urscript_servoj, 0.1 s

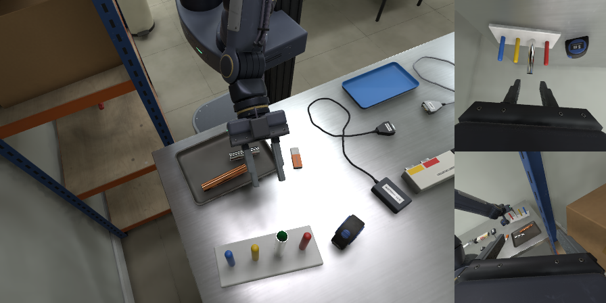R joints -31 4 8 127 74 23 95, 320 102 347, 25 88 -40, 88 -38 -29, 110. L joints 24 7 -30 126 37 -34 -30, 280 630 188, 25 82 -51, -96 29 -1, 40. Torso joints 504. Camera 433 845 716, -18 -50 -85, -87 48 -9
servoj([-0.5391, 0.0695, 0.1379, 2.2123, 1.2994, 0.4022, 1.6546]) # right
rq_move(0) # right
servoj([0.4273, 0.1209, -0.5253, 2.1919, 0.6449, -0.5886, -0.5171]) # left
rq_move(162) # left
set_torso([0.504])

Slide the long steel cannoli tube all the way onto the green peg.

halt
